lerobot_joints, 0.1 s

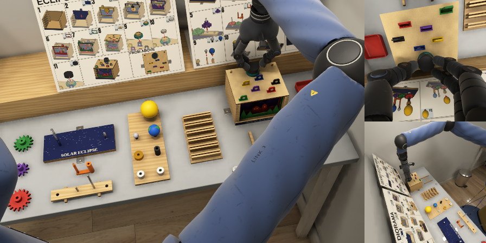R joints 108 21 -111 72 -81 21 26, 934 -140 156, -1 1 -100, -40 92 1, 29, tips 0 -26 176, 15 25 178, -15 25 178. Torso joints 554. Base. Camera 52 -385 1096, 50 30 -81, 44 -90 -6
{"j1.pos": 107.9, "j2.pos": 20.7, "j3.pos": -111.4, "j4.pos": 71.6, "j5.pos": -80.8, "j6.pos": 20.8, "j7.pos": 25.8, "grip.pos": 19, "thumb_x.pos": 0.0, "thumb_y.pos": -26.4, "thumb_z.pos": 176.1, "index_x.pos": 15.2, "index_y.pos": 24.8, "index_z.pos": 177.7, "middle_x.pos": -15.2, "middle_y.pos": 24.8, "middle_z.pos": 177.7, "t1.pos": 554.4, "forward.pos": 0.0, "left.pos": 0.0, "turn_left.pos": 0.0}

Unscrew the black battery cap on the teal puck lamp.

{"j1.pos": 106.1, "j2.pos": 21.0, "j3.pos": -107.9, "j4.pos": 71.0, "j5.pos": -83.6, "j6.pos": 18.0, "j7.pos": 49.7, "grip.pos": 19, "thumb_x.pos": 0.0, "thumb_y.pos": -25.8, "thumb_z.pos": 176.2, "index_x.pos": 15.2, "index_y.pos": 25.2, "index_z.pos": 177.7, "middle_x.pos": -15.2, "middle_y.pos": 24.7, "middle_z.pos": 177.6, "t1.pos": 554.4, "forward.pos": 0.0, "left.pos": -0.1, "turn_left.pos": 0.0}
